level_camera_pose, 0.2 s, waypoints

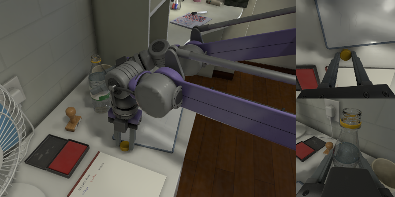R -163 455 612, -90 41 -17, -19 0 98, 59. L -54 545 442, -4 100 3, 96 5 -29, 31. Camera 564, 2 64 77, 100 -3 0
R459614403410541483481500598059 L487636361496600503596505471031

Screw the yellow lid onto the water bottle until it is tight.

R460610402410541483481500598053 L487630360496600503596505473026
